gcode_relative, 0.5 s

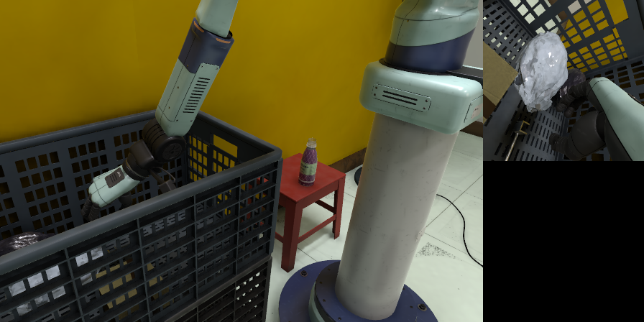R 401 545 431, 33 2 -94, 12 99 6, 32, tips 15 23 124, 24 71 125, 6 70 125, -10 40 66, -21 39 59. Camera -275 765 937, 65 -60 -47, -66 -75 4

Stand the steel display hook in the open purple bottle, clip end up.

G91 G1 X-1.4 Y-0.2 Z-7.3 A-2.1 B-1.2 C3.5 S32.6
